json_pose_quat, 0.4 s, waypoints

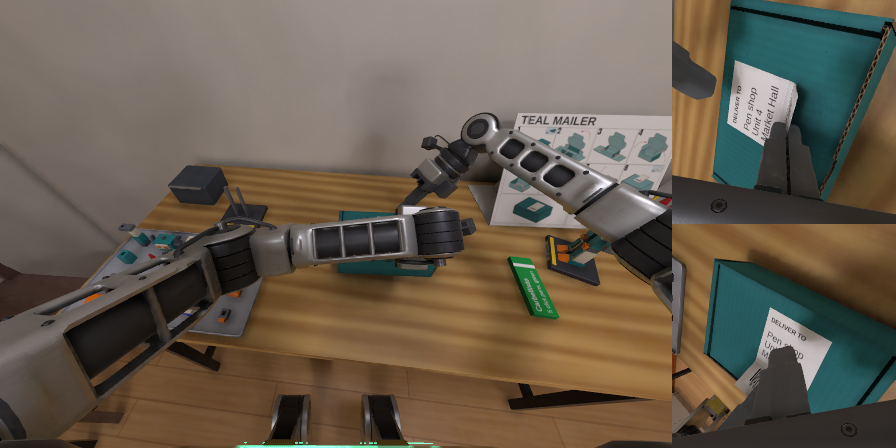R 511 -165 885, -9 54 -84, 47 -72 -51, 0. L 432 -139 860, 58 -3 -81, -81 4 -58, 0. Base. Head 0 48. Camera 119 0 1261, 67 0 -74, 0 -100 0
{"right": {"position": [0.511, -0.165, 0.885], "rotation": [0.283, -0.927, -0.246, -0.028], "gripper": 0.000}, "left": {"position": [0.432, -0.139, 0.860], "rotation": [0.212, -0.657, 0.689, -0.221], "gripper": 0.000}, "base": [0.000, 0.000, 0.000], "head": [0.002, 0.838]}

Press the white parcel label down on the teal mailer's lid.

{"right": {"position": [0.512, -0.142, 0.859]}}
